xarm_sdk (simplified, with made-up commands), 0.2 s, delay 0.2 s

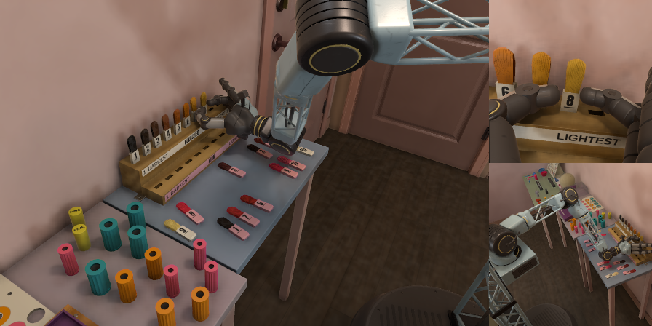R 870 -274 913, 94 -33 2, -33 -94 10, 23, tips 0 -25 158, 30 106 172, 0 22 160, -30 101 174. Camera 582 703 1464, 13 -79 -60, -98 -19 5
arm.set_servo_cartesian([870.0, -274.0, 913.0, 77.2, -83.9, 83.3])
arm.set_gripper_position(127)
arm.move_thumb(0.0, -24.5, 158.0)
arm.move_index(30.3, 105.7, 171.9)
arm.move_middle(0.0, 21.6, 160.3)
arm.move_ring(-30.3, 100.6, 174.0)

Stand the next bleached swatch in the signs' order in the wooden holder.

arm.set_servo_cartesian([850.2, -264.4, 915.8, 130.1, -83.8, 30.6])
arm.set_gripper_position(137)
arm.move_thumb(0.0, -24.7, 158.1)
arm.move_index(30.3, 107.0, 170.8)
arm.move_middle(0.0, 23.0, 160.3)
arm.move_ring(-30.3, 105.3, 171.8)
